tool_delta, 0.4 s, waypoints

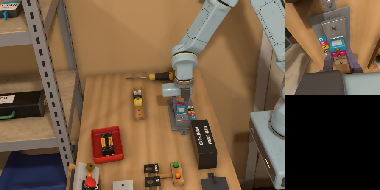R 96 835 1126, 0 100 1, -100 0 -4, 28. Base. Camera 1755, -4 57 82, 100 7 0

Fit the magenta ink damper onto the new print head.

R501500515500501500472 B500500500
